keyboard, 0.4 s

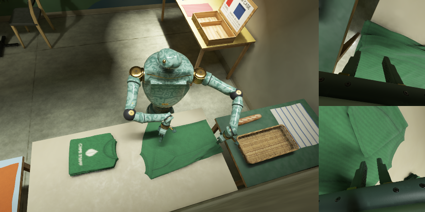R 119 1392 515, -18 82 -54, -31 -57 -76, 24. L 596 1351 503, 0 100 0, -88 0 -48, 50. Base. Camera 2293, 7 86 51, 100 -8 0

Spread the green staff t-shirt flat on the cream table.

L> d5 f6 s7 q17
